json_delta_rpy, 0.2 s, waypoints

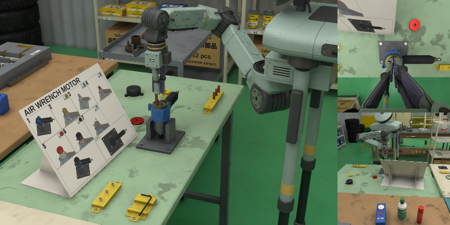R 581 143 203, 0 -1 -100, 14 -99 1, 2. Base. Camera -219 1513 905, 43 -78 -45, -88 -48 -1

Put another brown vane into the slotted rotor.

{"arm": {"position": {"x": 0.1, "y": -0.1, "z": -9.7}, "rotation": {"roll": 0.3, "pitch": 0.1, "yaw": -0.5}, "grip": 0.00}, "base": {"forward": 0.1, "left": -0.5, "turn_left": 0.0}}
